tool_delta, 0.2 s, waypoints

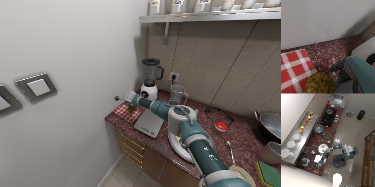R -74 557 578, -3 100 2, 4 -2 100, 66, tips 15 -8 124, 15 101 125, 6 44 75, -10 40 66, -22 39 60. Base. Head 5 35. Camera 1430, 0 58 82, 100 0 0

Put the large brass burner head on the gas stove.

R499500513500500500501t500500500i500500500m500500500r500500500l501500500 B500500500 E499500
